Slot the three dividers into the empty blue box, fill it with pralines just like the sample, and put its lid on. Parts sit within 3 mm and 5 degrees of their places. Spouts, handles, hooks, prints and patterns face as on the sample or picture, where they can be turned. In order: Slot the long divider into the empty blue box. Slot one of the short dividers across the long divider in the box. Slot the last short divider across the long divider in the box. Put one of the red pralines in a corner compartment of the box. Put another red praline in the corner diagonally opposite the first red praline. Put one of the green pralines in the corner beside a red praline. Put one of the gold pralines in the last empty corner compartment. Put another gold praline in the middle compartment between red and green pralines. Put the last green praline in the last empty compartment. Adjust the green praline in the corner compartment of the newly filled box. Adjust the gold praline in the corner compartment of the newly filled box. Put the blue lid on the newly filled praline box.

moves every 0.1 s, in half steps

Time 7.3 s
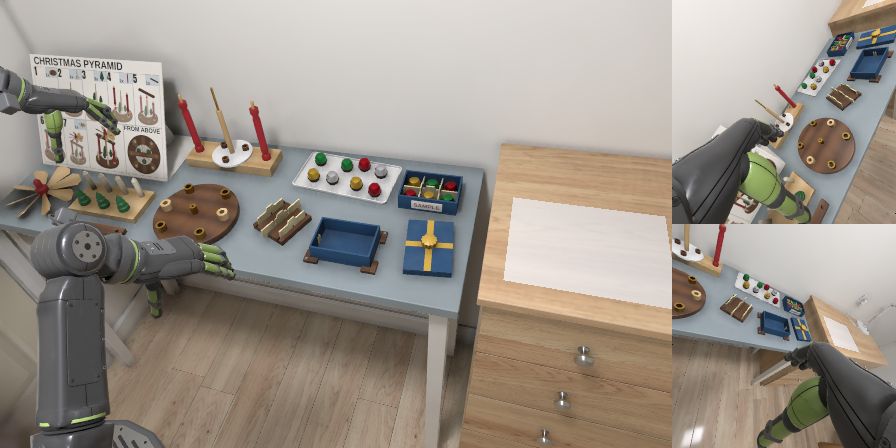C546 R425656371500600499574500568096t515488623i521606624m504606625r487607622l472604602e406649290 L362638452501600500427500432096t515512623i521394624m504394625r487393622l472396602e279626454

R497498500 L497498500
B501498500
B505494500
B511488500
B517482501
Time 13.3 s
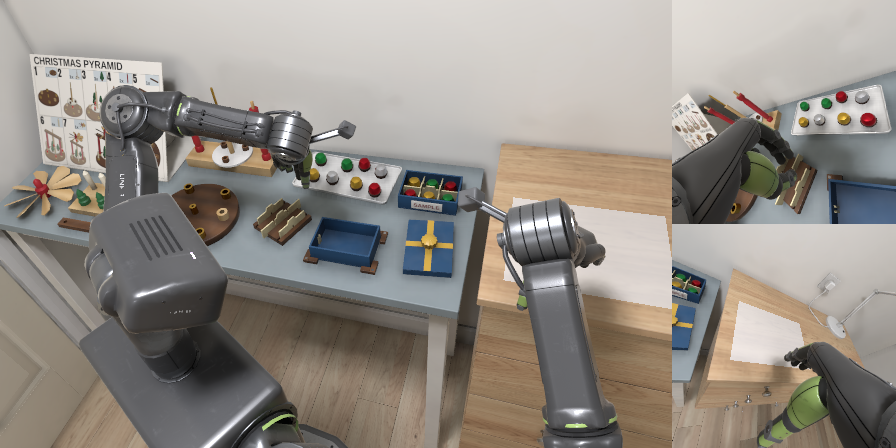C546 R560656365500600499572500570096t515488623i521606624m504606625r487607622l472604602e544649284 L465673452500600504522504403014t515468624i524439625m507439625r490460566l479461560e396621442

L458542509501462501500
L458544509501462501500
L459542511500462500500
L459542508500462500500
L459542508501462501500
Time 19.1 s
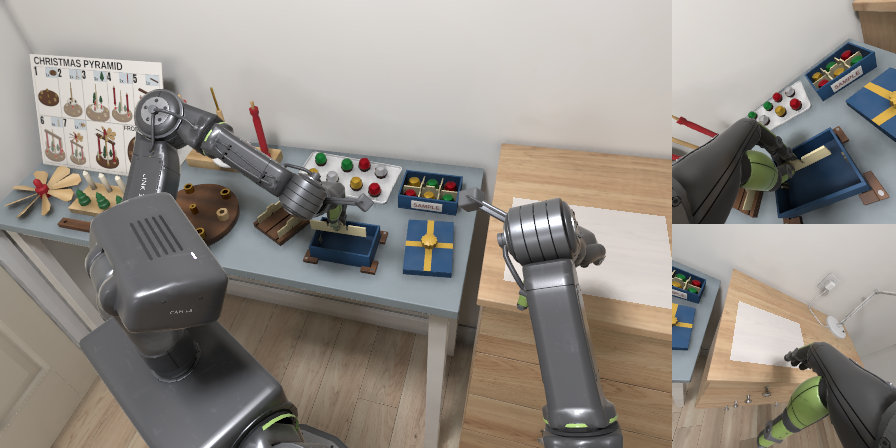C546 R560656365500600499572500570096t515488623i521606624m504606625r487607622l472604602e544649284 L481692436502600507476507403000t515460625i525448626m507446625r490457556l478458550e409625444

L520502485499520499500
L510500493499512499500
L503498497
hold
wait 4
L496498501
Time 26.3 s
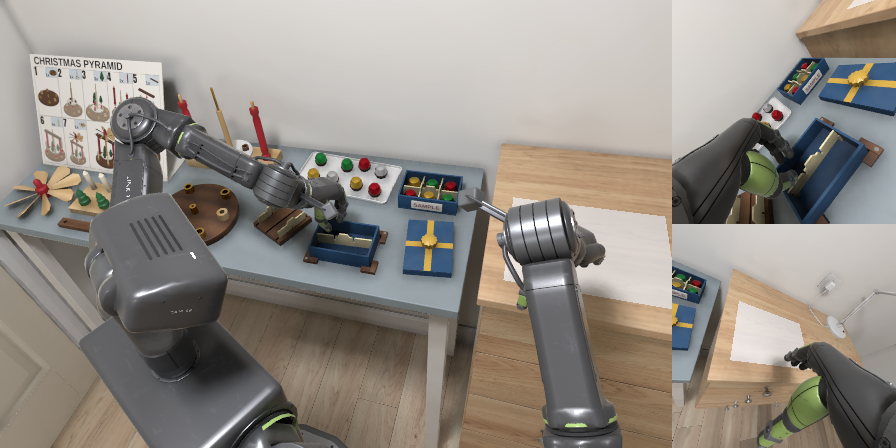C546 R560656365500600499572500570096t515488623i521606624m504606625r487607622l472604602e544649284 L477692439502600507437507423015t516468625i524438626m506438625r490460564l479461558e393631450

L482502510499536499500r500500502l500500502
L482500510500536497500r500500502
L483500509500536500500
L483500509500536500500
L483500512499536499500
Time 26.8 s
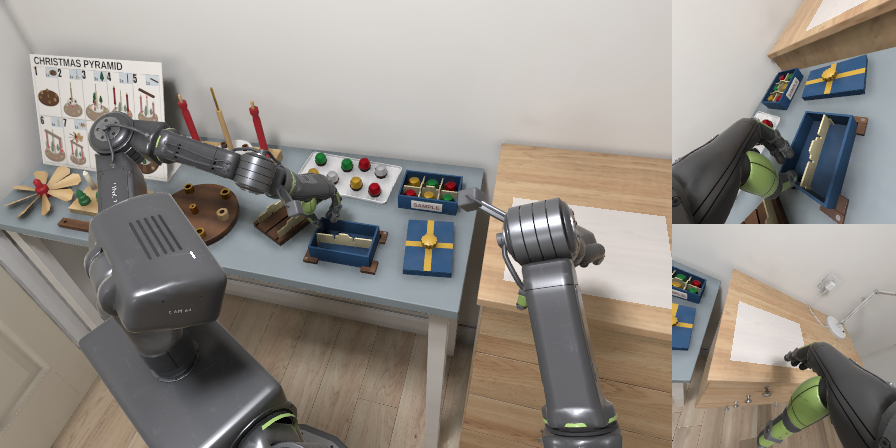C546 R560656365500600499572500570096t515488623i521606624m504606625r487607622l472604602e544649284 L473693442505600506415507448015t515468625i524438626m506438625r490460566l479461560e378639452

L483500512499538499500
L483500512499538499500
L483500509499536499500
L483500509500536500500e469520495
L485500510500536500500e474516495
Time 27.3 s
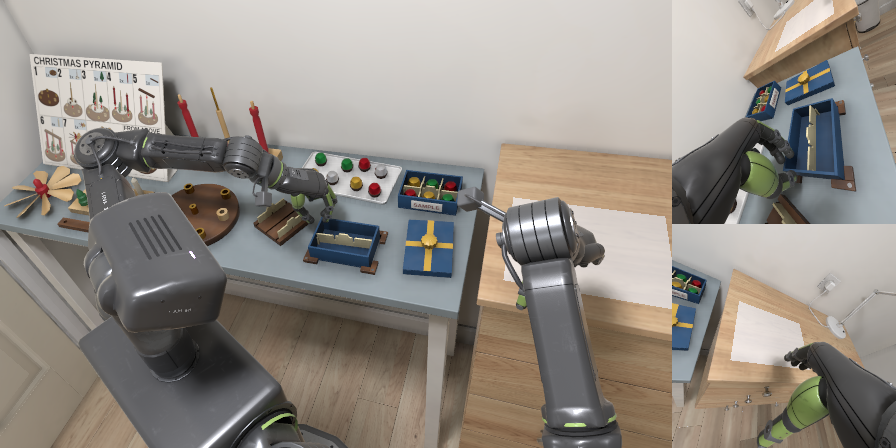C546 R560656365500600499572500570096t515488623i521606624m504606625r487607622l472604602e544649284 L468694445507600504402507480015t515468625i524438626m506438625r490460566l479461560e367648452

L483500512499536499500
L483500512499538499500
L483500512500538500500
L483500512500538500500
L485500510500536500500
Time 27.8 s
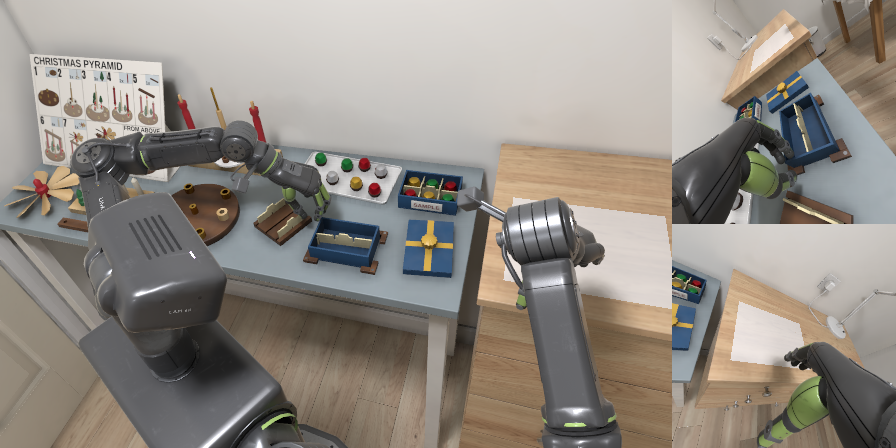C546 R560656365500600499572500570096t515488623i521606624m504606625r487607622l472604602e544649284 L465694448507600501401507511015t515468625i524438626m506438625r490460566l479461560e362653452

L483500512500536500500
L483500512500538500500
L483498512500538500500
L485500510500536500500
L485500510500536500500e514498505
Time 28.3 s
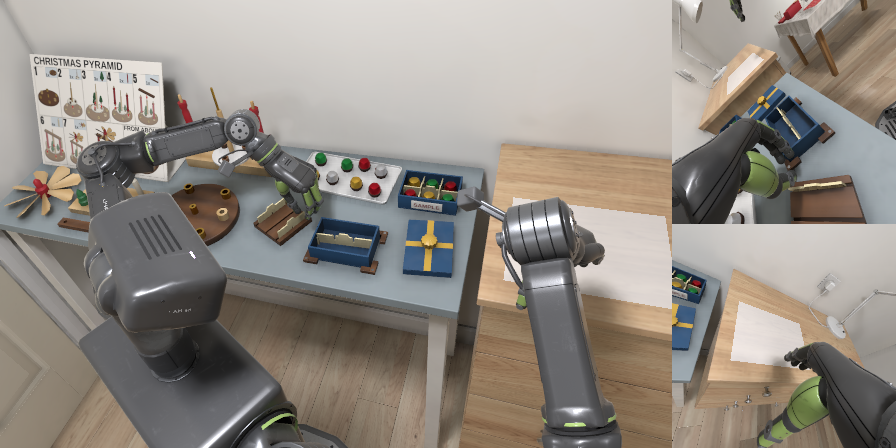C546 R560656365500600499572500570096t515488623i521606624m504606625r487607622l472604602e544649284 L460695451507600498410507544015t515468625i524438626m506438625r490460566l479461560e364656453

L486500512499538499500e519496507
L486498512499536499500
L486500509500532500500
L489500506501522501500
L493500504500514500500
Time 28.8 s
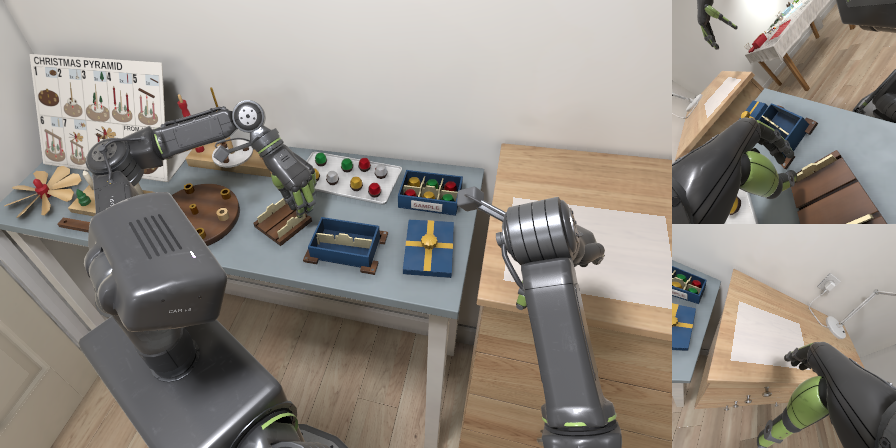C546 R560656365500600499572500570096t515488623i521606624m504606625r487607622l472604602e544648284 L457695454506600495428508569015t515468625i524438626m506438625r490460566l479461560e368656454

L496498501500508500500
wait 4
L500498497
hold
hold
hold
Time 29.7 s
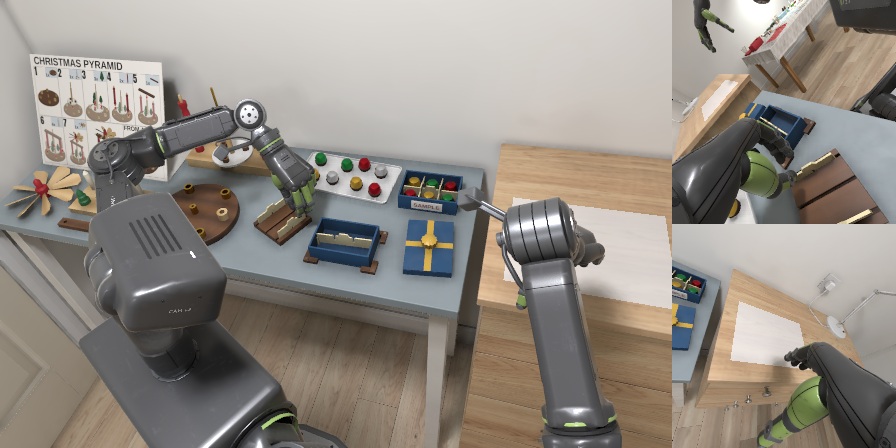C546 R560656365500600499572500570096t515488623i521606624m504606625r487607622l472604602e544648284 L457695454506600495430508571015t515468625i524438626m506438625r490460566l479461560e369656455

L497508500
L494518503503498500500
L493524502
L494524500
L497522500
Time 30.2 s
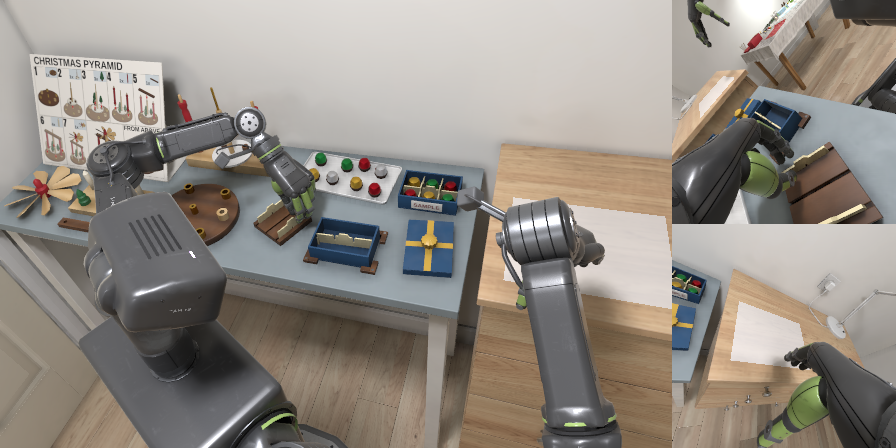C546 R560656365500600499572500570096t515488623i521606624m504606625r487607622l472604602e544648284 L456701455506600496429507570015t515468625i524438626m506438625r490460566l479461560e368658455

L499518499
L500510497
hold
hold
Lt500494500i500506500m500504501
hold
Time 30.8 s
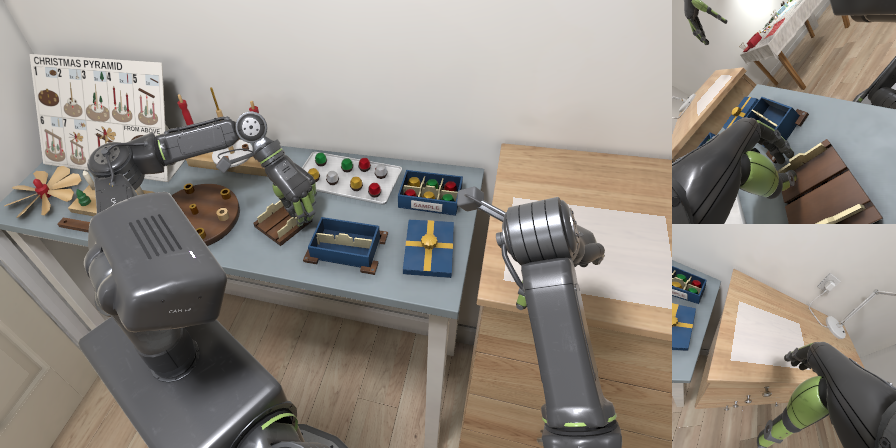C546 R560656365500600499572500570096t515488623i521606624m504606625r487607622l472604602e544648284 L456703455506600496429507570014t515467625i524439626m506439625r490460566l479461560e367659455

Lt500494499i499507499m500505500
Lt500494499i499507499m500506499
Lt500495500i500506500m500506500
Lt500501500i500502500m500505500
Lt501497499i499502499m500501499
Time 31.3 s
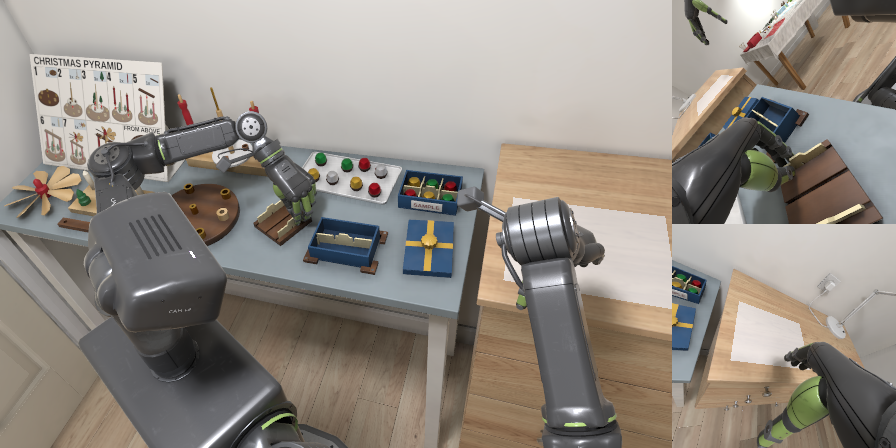C546 R560656365500600499572500570096t515488623i521606624m504606625r487607622l472604602e544648284 L456703455506600496429507570000t515462625i524447626m506446626r490460566l479461560e367659455

Lt501488495i498505497m499503497r500499498l500499498
Lt502480492i498508496m499505496r500500497l501500497
Lt502480492i498509496m499508496l501500497
L499496499r500500497l501499497
L499482499r500500497l501500497
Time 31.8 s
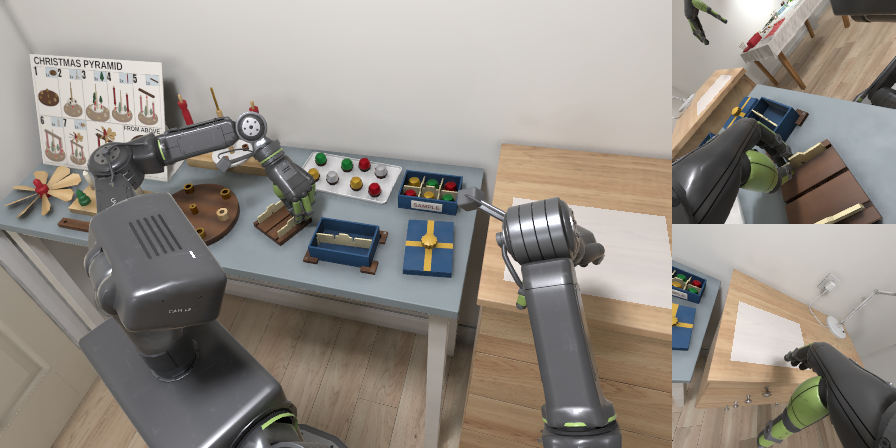C546 R560656365500600499572500570096t515488623i521606624m504606625r487607622l472604602e544648284 L456703455506600496429507570000t515460624i523447625m506446625r490460563l479461556e367659455

L500462500r500500497l500500498e500484497
L501442499500498500500r500500497l500500498e507476498
L508434494500494500500e507478498
L529456481500484500500r500499497l500499498e511480500
L549486469500472500500
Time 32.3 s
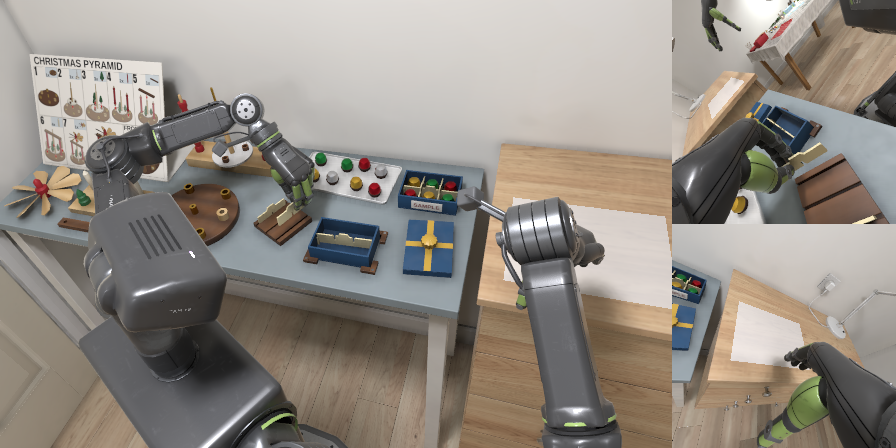C546 R560656365500600499572500570096t515488623i521606624m504606625r487607622l472604602e544649284 L459690454506600496425507566000t515460624i523447625m506446625r490460559l479460553e369654454

L562504462500464500500
L563508461500462500500t502482493r499499499l500499499
L560508463500464500500
L555508466500466497500e528472499
L542506474500474497500r500499499l500499499
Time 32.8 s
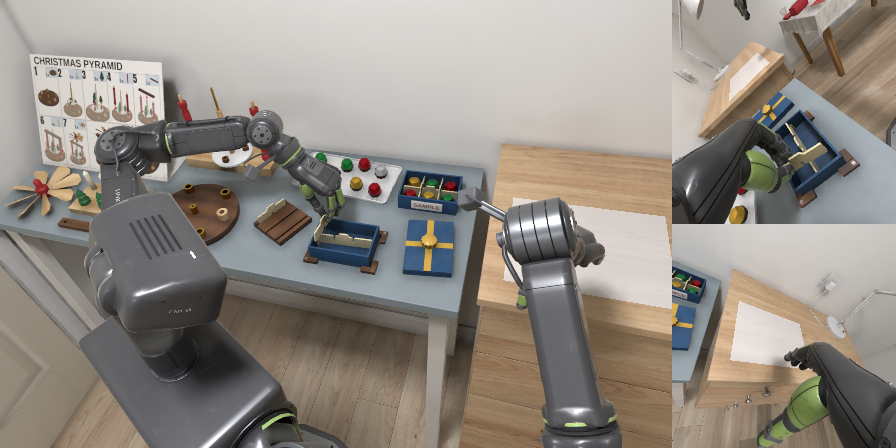C546 R560656365500600499572500570096t515488623i521606624m504606625r487607622l472604602e544649284 L475693444507600498408507538000t515460624i523447625m506446625r490458557l478459552e376648455

L527502481501484499500
L513500490500492500500
hold
hold
hold
hold
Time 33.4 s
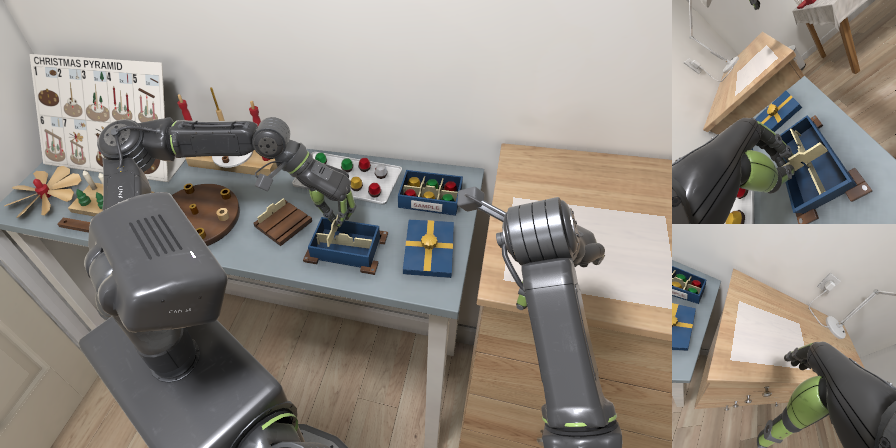C546 R560656365500600499572500570096t515488623i521606624m504606625r487607622l472604602e544649284 L479693442507600499405507531000t515460624i523447625m506446625r490458556l478458551e379646455

L497498500500500497500
L497500500499498496500
L494504500497498494500
L494508500
L499508499500500497500
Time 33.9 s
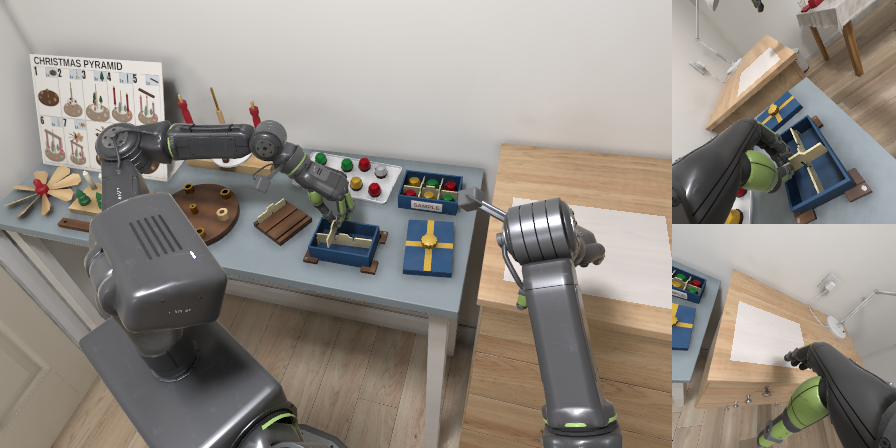C546 R560656365500600499572500570096t515488623i521606624m504606625r487607622l472604602e544649284 L479694442510599497405511529000t515460624i523447625m506446625r490458556l478458551e377648455

L499508499
L499510499
L499510499
L499508499501500499500
L499508499
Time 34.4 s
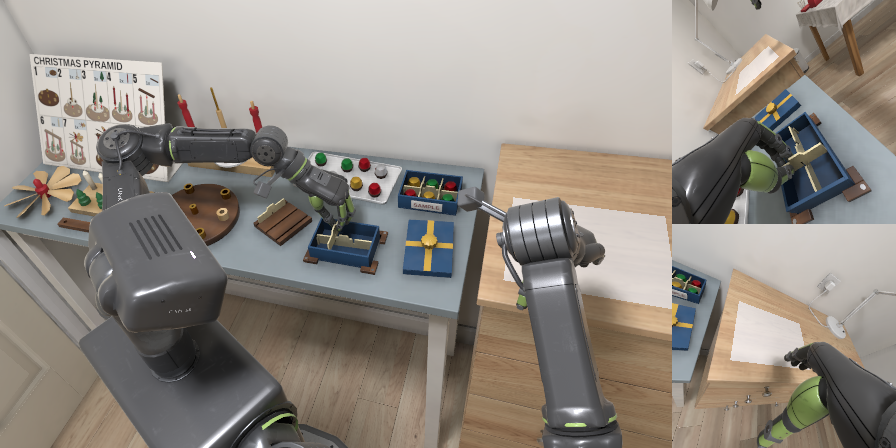C546 R560656365500600499572500570096t515488623i521606624m504606625r487607622l472604602e544649284 L479697442511599498405511530000t515460624i523447625m506446625r490458556l478458551e376649455

L499508499
L497512497501500501500
L497512497503500500500
L499510499
L499510499
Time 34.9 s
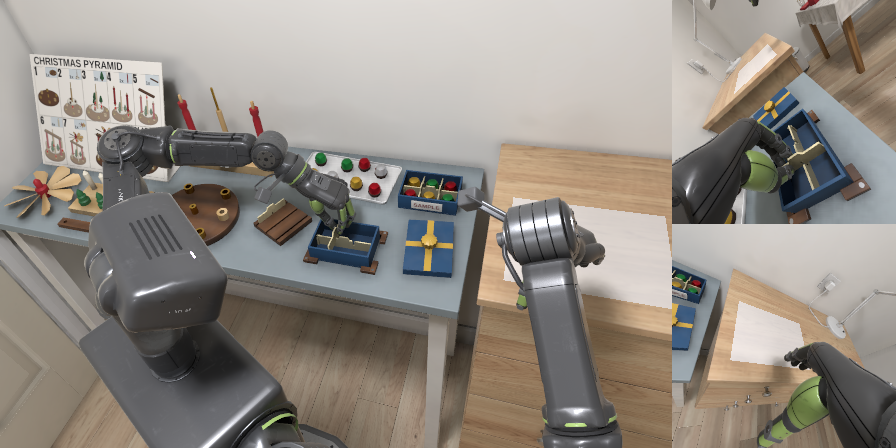C546 R560656365500600499572500570096t515488623i521606624m504606625r487607622l472604602e544649284 L479700442512599499405511530000t515459624i523447625m506446625r490458556l478458551e376650455

L499512499
L499512499
L497514497503500500500
L497518500
L497522500
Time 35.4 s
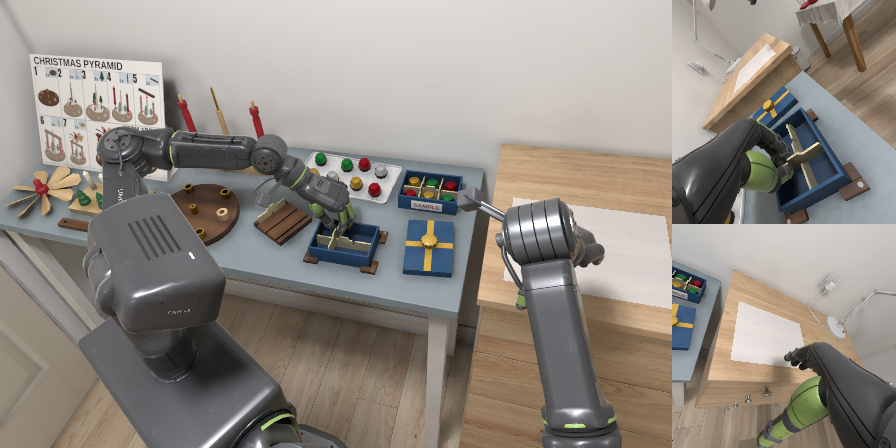C546 R560656365500600499572500570096t515488623i521606624m504606625r487607622l472604602e544648284 L479701442513599501405512530000t514459624i523447625m506446625r490458556l478458551e376650455

L500498500
hold
L500500500
hold
hold
hold
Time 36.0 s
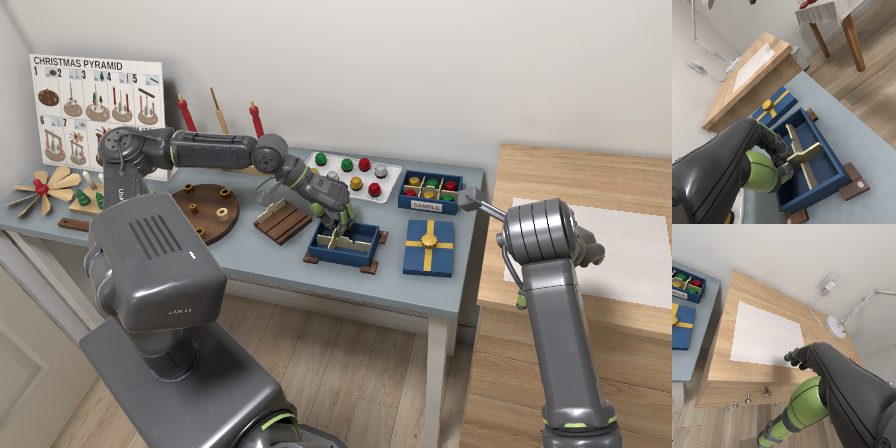C546 R560656365500600499572500570096t515488623i521606624m504606625r487607622l472604602e544649284 L479701442512599500405511530000t514459624i523447625m506446625r490458556l478458551e376650455

L497500500500496500500t503479491i498511496m500510495r500499500
L497500500500494500500t503482492i498509496m500509495
Lt501494498i499503499m500503499r499500500
L496500499500498500500t500501500i499499500m499499500r500501500
Lt500503500i500497500m500497500
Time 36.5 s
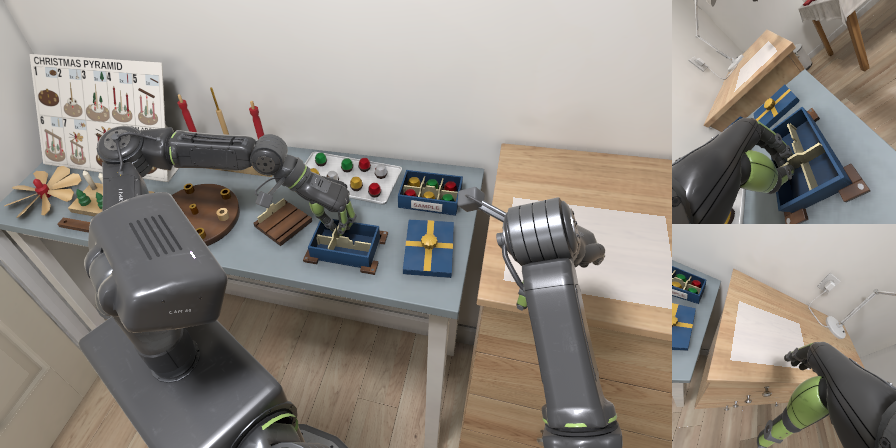C546 R560656365500600499572500570096t515488623i521606624m504606625r487607622l472604602e544649284 L479701442512599501404511527000t514460624i524447625m506445625r490457556l478458551e376650455

L497500500t500505500i500495500m499495500
Lt500507501i500493500m500495500r500501504l501502503
Lt501505501i500495500l500501503
Lr500501507l501502505
L499494499r500501505l500501503
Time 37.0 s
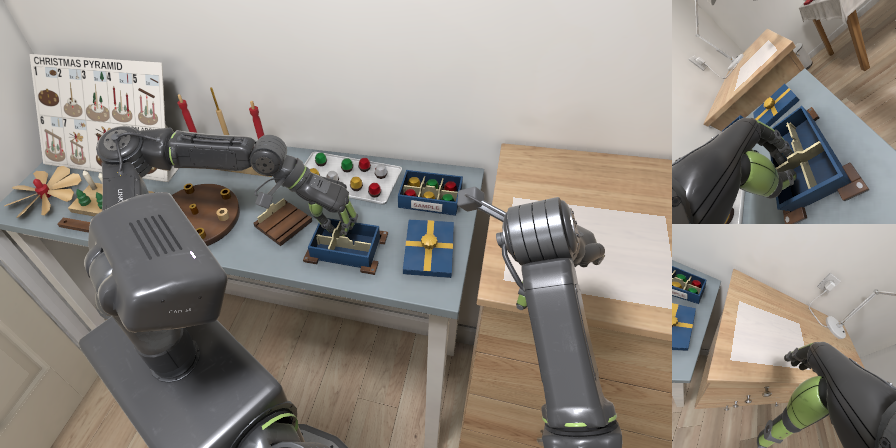C546 R560656365500600499572500570096t515488623i521606624m504606625r487607622l472604602e544649284 L479701442512599501404511527012t515467624i524439625m506439625r490459560l478459554e376650455

L499486499r500500504
L499474499r500500502l500500502
L499460499r500500502
L499452496t500494500i500504500m500505500r500500502l501501503
L494466486499504504500
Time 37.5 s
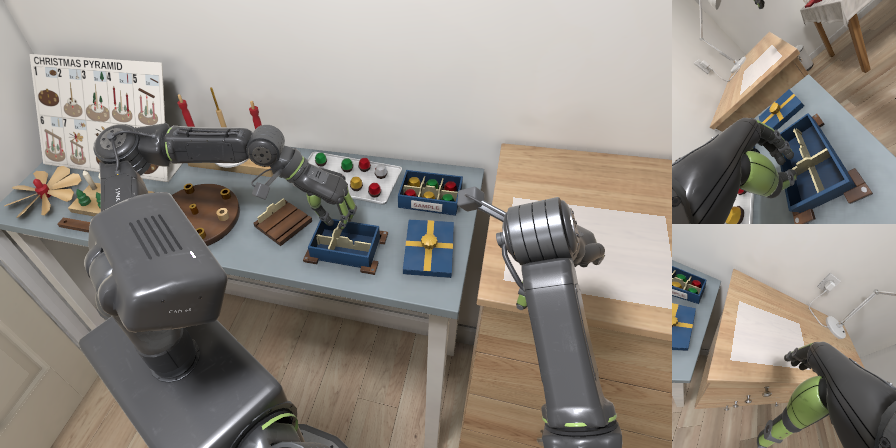C546 R560656365500600499572500570096t515488623i521606624m504606625r487607622l472604602e544649284 L479695442512599501404512527013t515467625i524439625m506439625r490460565l478460558e375648455

L491488478499506507500t500494500i500505500m500505500
L491506478499506507500t500494500i500505500m500505500
L493514485499504504500t500495500i500505500m500505500e503496500
L494512492i500505500m500505500
L497504497t500495498i500502499m500502499
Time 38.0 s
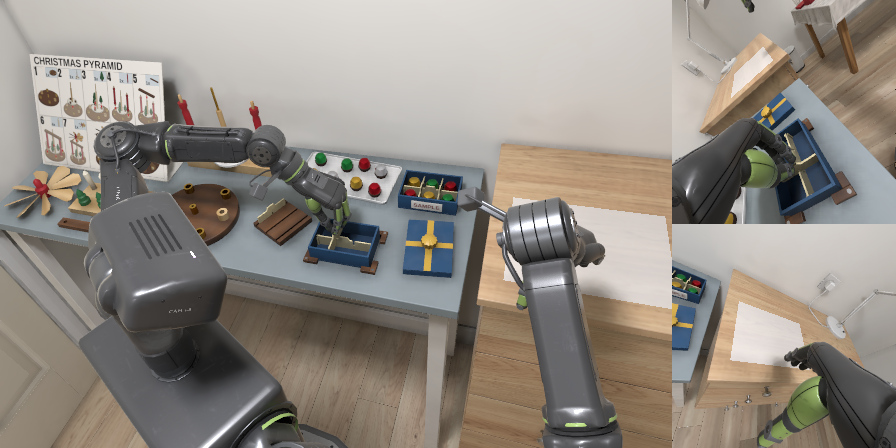C546 R560656365500600499572500570096t515488623i521606624m504606625r487607622l472604602e544648284 L477694437507600499405507531000t515458625i524447626m506448626r490460566l479461559e376647455

Lt501486495i498506498m500506497r500500498l500499498
Lt501484494i498507497m500507496r500500497l501500497
Lt500494498i499503499m500503499r500500497l501499497
Lt500497499i500502499m500501499r500500497l501500498
Lr500500497l500500498
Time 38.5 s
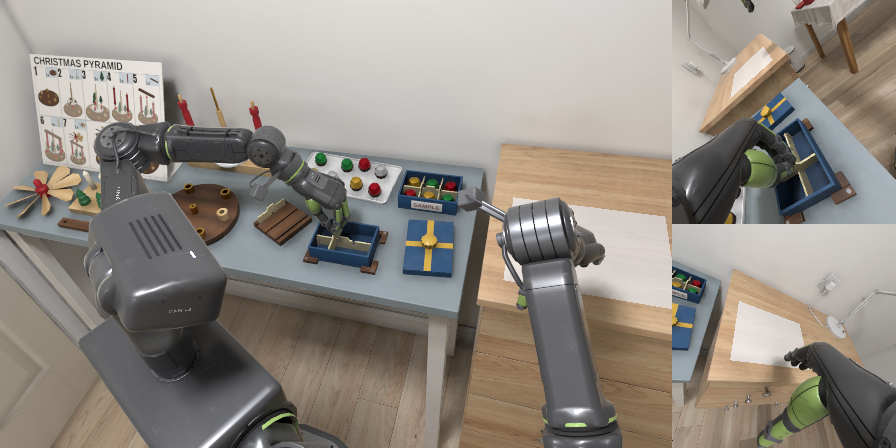C546 R560656365500600499572500570096t515488623i521606624m504606625r487607622l472604602e544648284 L477695437507600499405507530000t515456624i524448625m507448625r490460563l479461556e376647455

Lr500500497l500499498
L499500499i499502499m499502499r500499498
L499502499l500499500
L499506499
L499508499
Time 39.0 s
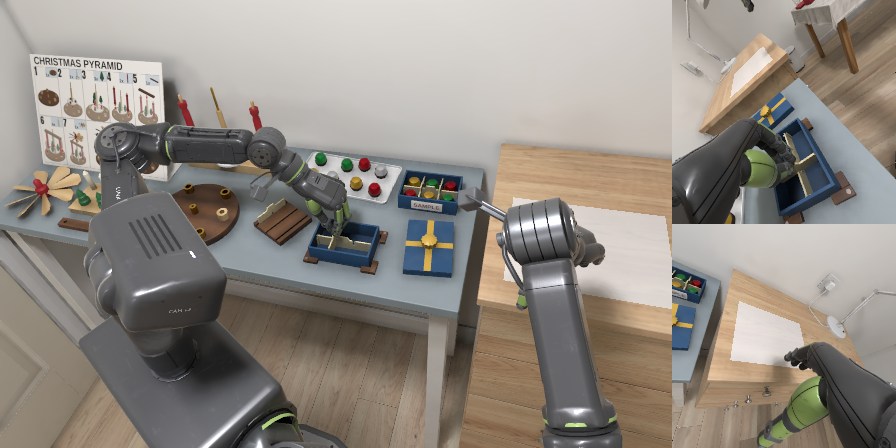C546 R560656365500600499572500570096t515488623i521606624m504606625r487607622l472604602e544648284 L477695437508600499405508530000t515456624i524447625m506449625r490459560l479459554e376647455

L499512499m500501500
L499514499t501486495i499507498m500505498
L497514497t503476489i497511495m500509495
L497514497t503473486i497513494m499512493r500499498l500500498
L497514500r500499497
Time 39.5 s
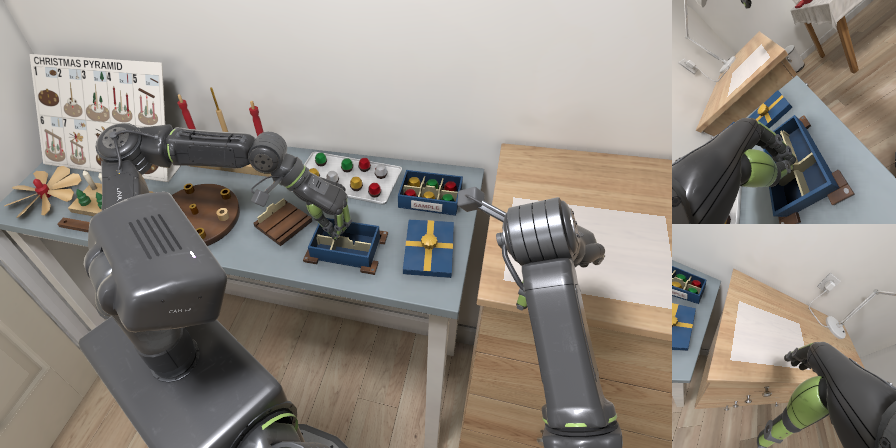C546 R560656365500600499572500570096t515488623i521606624m504606625r487607622l472604602e544648284 L477698437508600499405508530000t517453623i524448625m508450624r490458559l479459554e377648455

L497512500m498511494
L497510500t501475487m497510495r499499498l500499498
L497510500r499499498
Lt502477489
Lt502478489
L500500500500500500500
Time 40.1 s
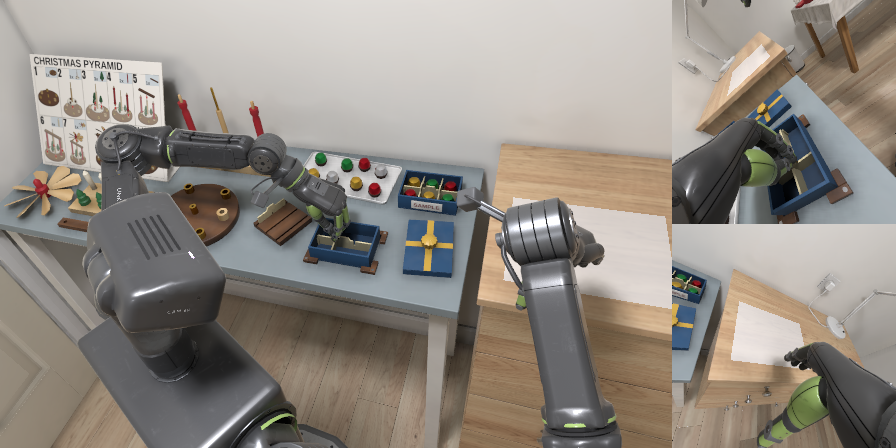C546 R560656365500600499572500570096t515488623i521606624m504606625r487607622l472604602e544648284 L477699437508600499405508530000t517450623i526447625m506453623r490457556l478458551e376649455

hold
hold
L499500499
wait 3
L499498499499502501500t501482491i495511495m499505497r500500501l500500501
L500492497t500497497i497504498m500497500r500501502
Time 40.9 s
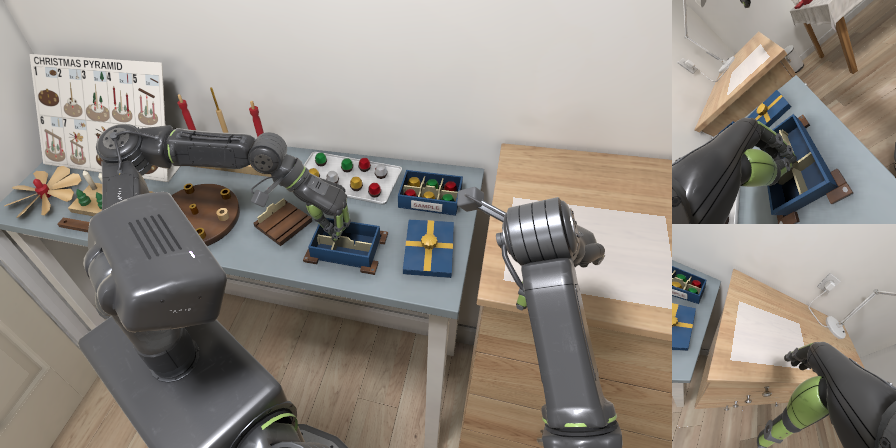C546 R560656365500600499572500570096t515488623i521606624m504606625r487607622l472604602e544648284 L477699437507600499405507531000t516451623i525447625m506453623r490457557l478458552e377649455

L500478500t499512501i499495500m500489502r500502505l501502504
L494466506501502501500t499513502i500497500m501490503r500502508l501502507
L469466526500512500500t498516502i500493500m501487503l501502506
L443476548500522500500
L426488565500528500500m500496500r500500502l500500502
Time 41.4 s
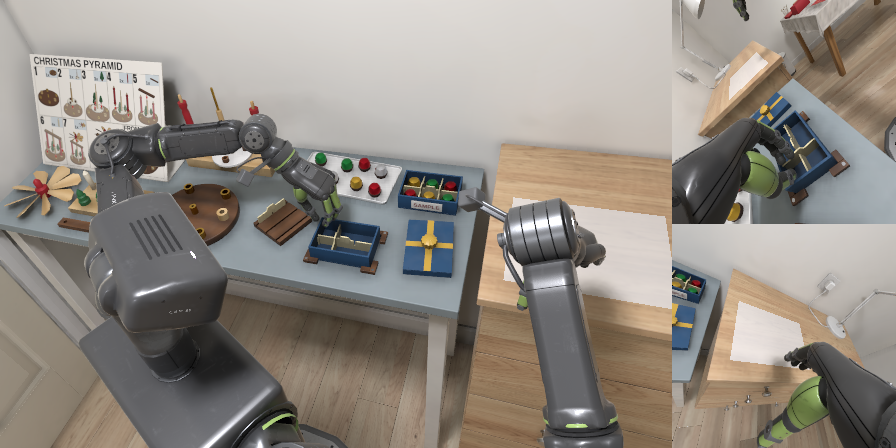C546 R560656365500600499572500570096t515488623i521606624m504606625r487607622l472604602e544648284 L469692444507600498409507541013t515467624i524439625m507439625r490460565l479461559e372651455

L421494571500532500500t500502500e457528492
L419496572500534500500e466520492
L419498572500534500500e476514493
L425500569500532500500
L432502562500528500500
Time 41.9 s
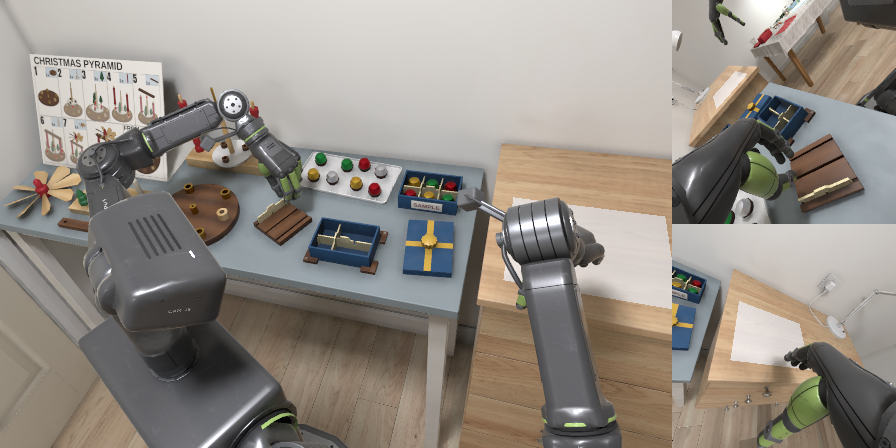C546 R560656365500600499572500570096t515488623i521606624m504606625r487607622l472604602e544648283 L448692464507600496426508566015t515468624i524438625m507438625r490460566l478461560e363657453

L454514542501518501500
L478524520501508501500
L493518504500504503500
hold
hold
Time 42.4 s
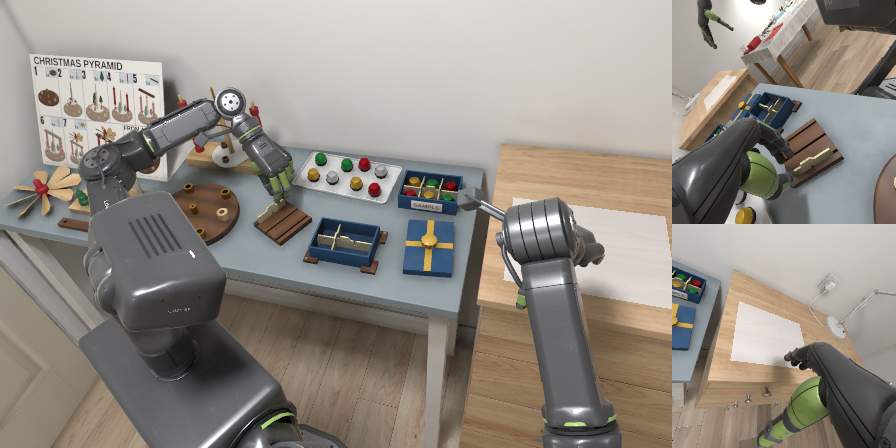C546 R560656365500600499572500570096t515488623i521606624m504606625r487607622l472604602e544648284 L443696468505600495430507571015t515468624i524438625m507438625r490460566l478461560e363659453

hold
L500506497
L499516496
L497522497
L497522497
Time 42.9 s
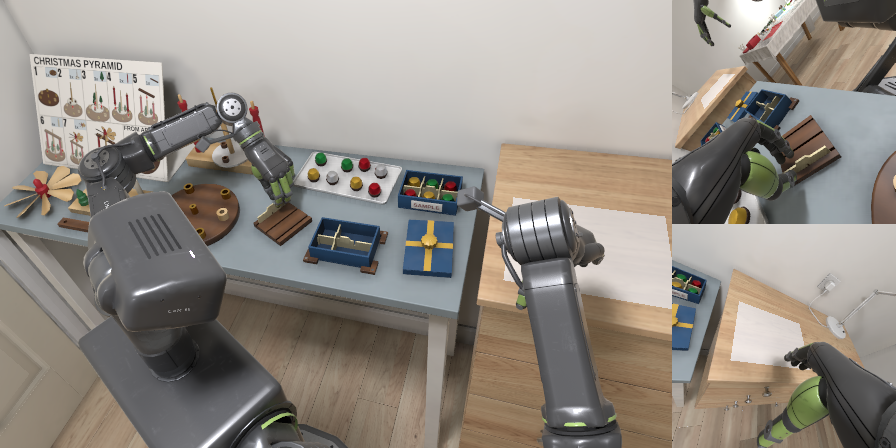C546 R560656365500600499572500570096t515488623i521606624m504606625r487607622l472604602e544648284 L443699468505600496430507571015t515468624i524438625m507438625r490460566l478461560e363660453

L499520499
L499518499
L499510499
hold
hold
Lt500495500i499505500m500505500
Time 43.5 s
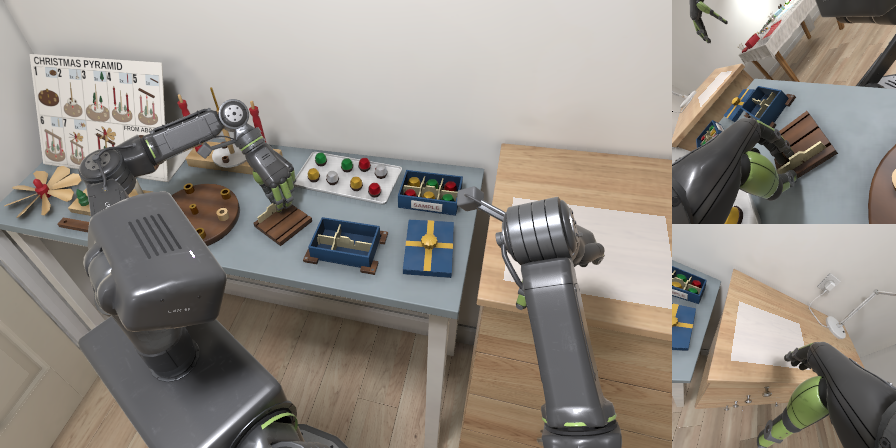C546 R560656365500600499572500570096t515488623i521606624m504606625r487607622l472604602e544648284 L443703468505600496430507571015t515468624i524438625m507438625r490460566l478461560e362661453

hold
Li500505500m500505500
Lt500496500i500505500m500505500
Lt500496500i500505500m500505500
Lt500496500i500506500m500505500
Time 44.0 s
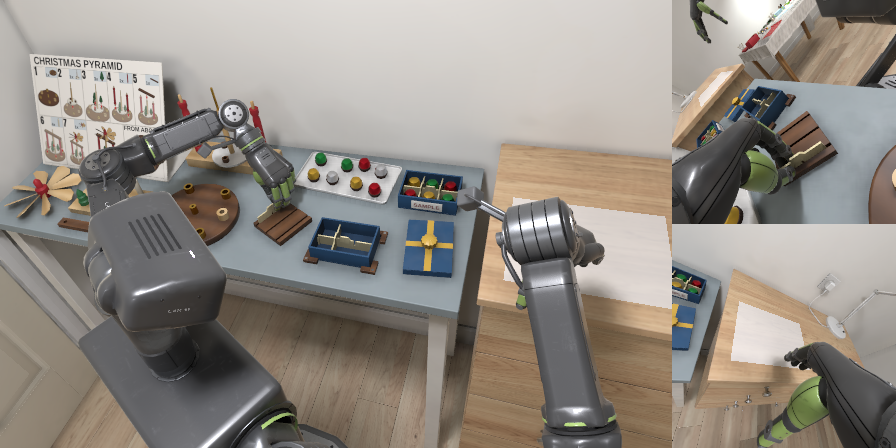C546 R560656365500600499572500570096t515488623i521606624m504606625r487607622l472604602e544648284 L443703468505600496430507571001t515462625i524446626m507446626r490460566l478461560e362661453

Lt500499500i500501500m500501500
Lt501492497i499504498m499503498r500500499l501500499
Lt502484494i498506497m499506496r500500497l501500497
Lt502480492i498509496m499509495
L500490497t502482492r500500497
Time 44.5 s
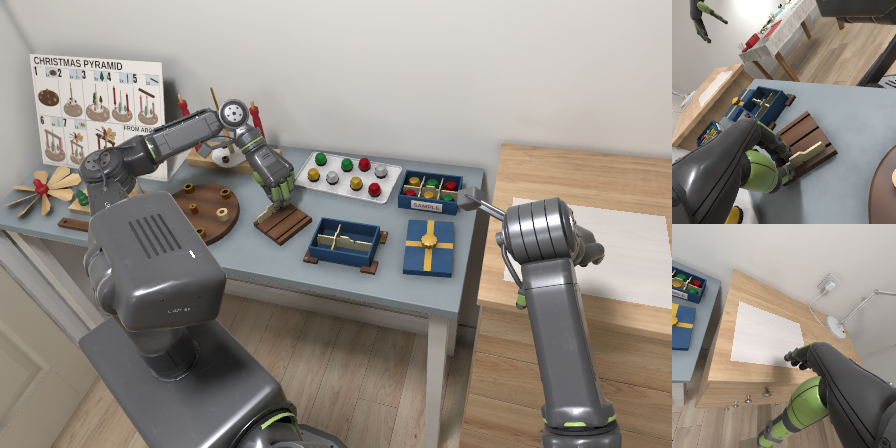C546 R560656365500600499572500570096t515488623i521606624m504606625r487607622l472604602e544648284 L443703468505600496430507571000t515460624i524447625m506447625r490460563l479461557e362661453

L500476497t502482493i497510496r500500497l501500498
L501456499i497510496l501499498e506482500
L501440499t502482493m499509495r500500497l500500498
L517442488501494501500r500499497l500500498
L543464469500486500500
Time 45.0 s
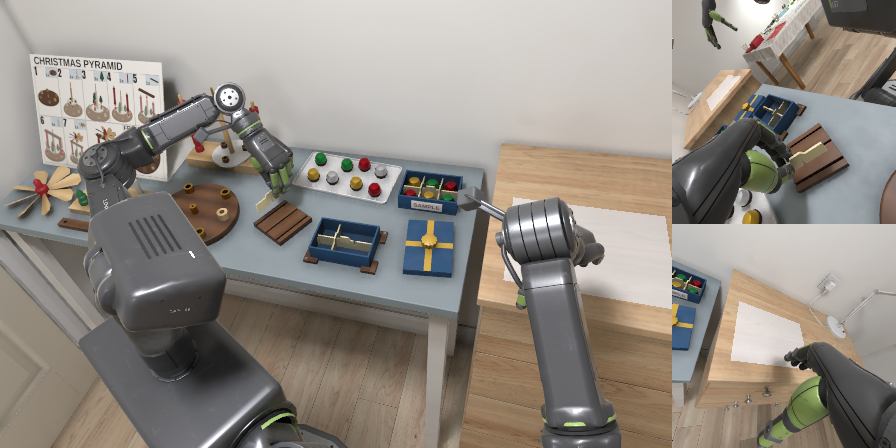C546 R560656365500600499572500570096t515488623i521606624m504606625r487607622l472604602e544649284 L446691466505600496428506569000t515460624i523447625m506447625r490459559l479460554e364657453

L566484455500480500500r500499497l500499498
L577498449500478500500
L582504446500476500500e531482508
L584506445500474500500r500499499l500499499e535474506
L584506445501474499500e545476508
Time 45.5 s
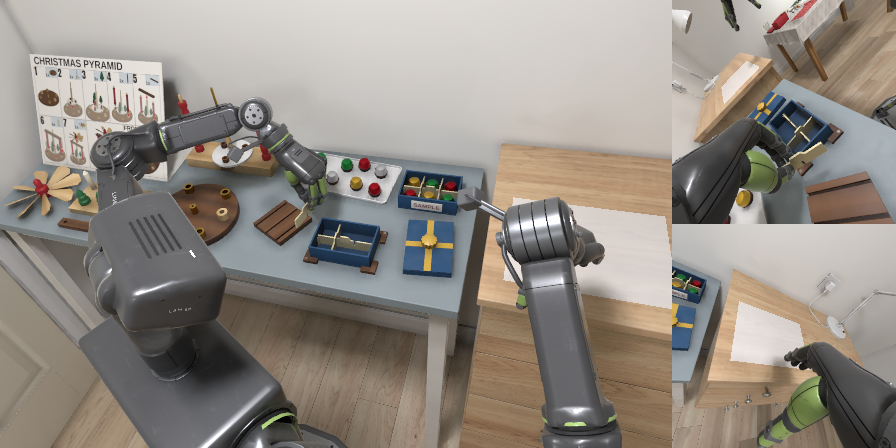C546 R560656365500600499572500570096t515488623i521606624m504606625r487607622l472604602e544648284 L467691452505600497414506551000t515460624i523447625m506447625r490458557l478459552e372652455

L584506445501476499500e550474506
L581506448500476497500e555470503
L575504450501476499500
L561502459501480499500
L542502471501486499500
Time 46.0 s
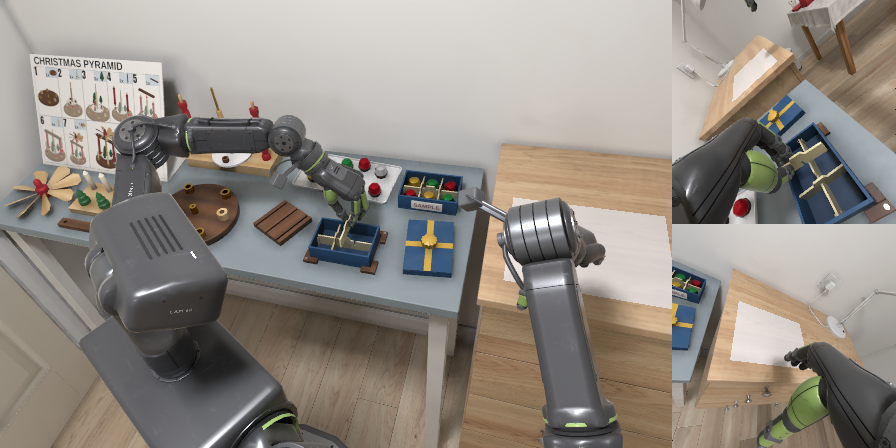C546 R560656365500600499572500570096t515488623i521606624m504606625r487607622l472604602e544649284 L486693440506600499406506535000t515460624i523447625m506447625r490458557l478459552e387645455

L521502484499492499500
L507498493
L500498500
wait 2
L499498499
hold
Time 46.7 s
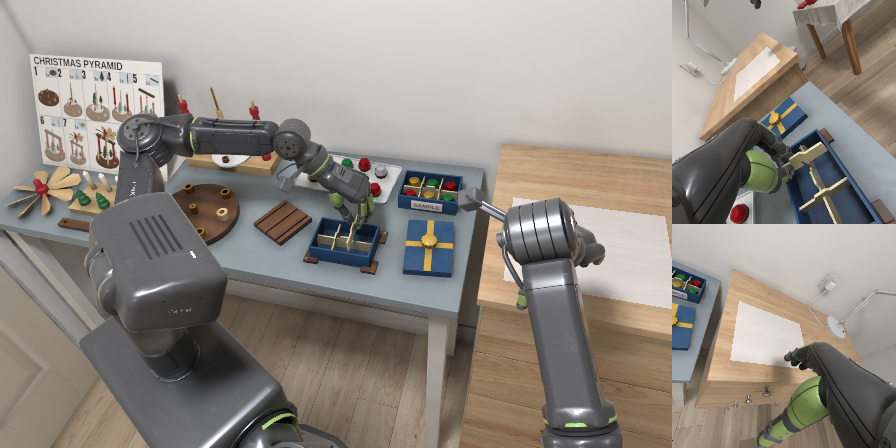C546 R560656365500600499572500570096t515488623i521606624m504606625r487607622l472604602e544648284 L490693438507600498405507531000t515460624i523447625m506447625r490458557l478459552e389644455

L499500499499500499500
L499502501494500497500
L499506501
L497508500
L497510500501502499500
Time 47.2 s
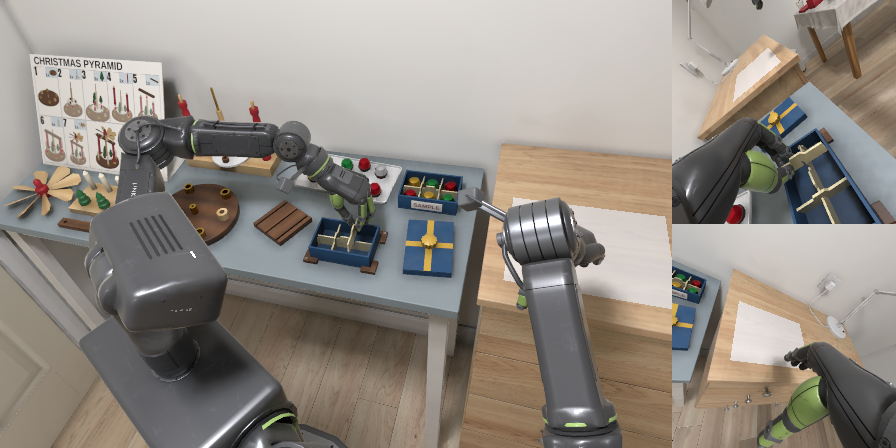C546 R560656365500600499572500570096t515488623i521606624m504606625r487607622l472604602e544649284 L490695439508600496405509531000t515460624i523447625m506447625r490458557l478459552e389645456

L499510499
L499508499501500499500
L499508499
L497510500
L497510500
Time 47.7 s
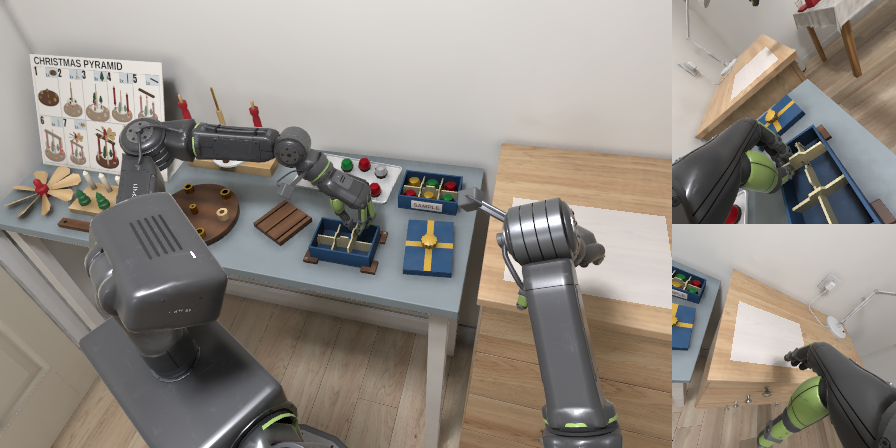C546 R560656365500600499572500570096t515488623i521606624m504606625r487607622l472604602e544649284 L490698439509600497406509532000t515460624i523447625m506447625r490458557l478459552e389647456

L496510499503500500500
L497510497e501494499
L499510499
L499510499
L497512497
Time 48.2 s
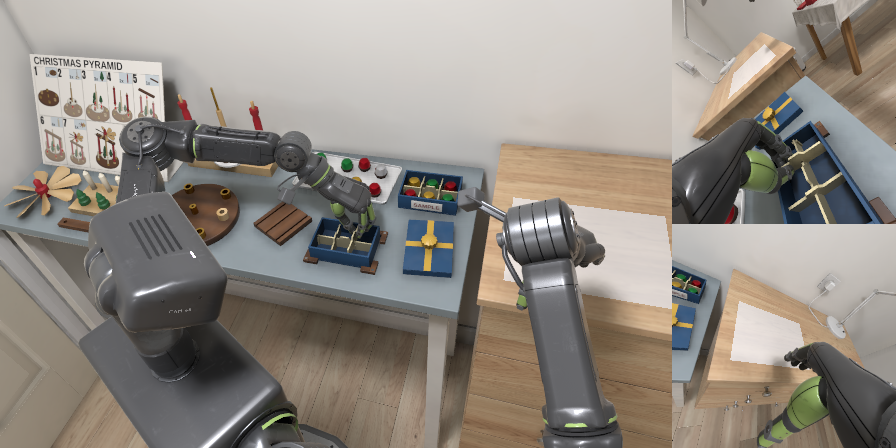C546 R560656365500600499572500570096t515488623i521606624m504606625r487607622l472604602e544648284 L490701439509600498406509532000t515460624i523448625m506447625r490458557l478459552e389647456

L497512497501500499500
L496514499
L497514497
L497514497501500501500
L497512497
